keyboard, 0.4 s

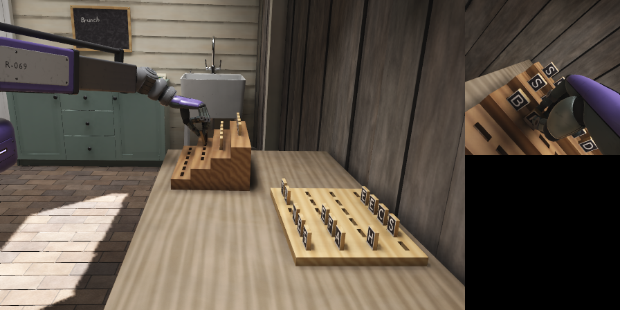R -93 280 1185, 33 94 -10, 93 -31 20, 3, tips 16 40 122, 21 60 122, 3 56 124, -9 31 78, -18 32 70. Base. Camera 382, 1 29 96, 100 -3 0

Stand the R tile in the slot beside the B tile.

> d11 f9 s6 i6 e1 j11 x3 thumb -2 -9 3 index 1 0 1 middle 0 6 2
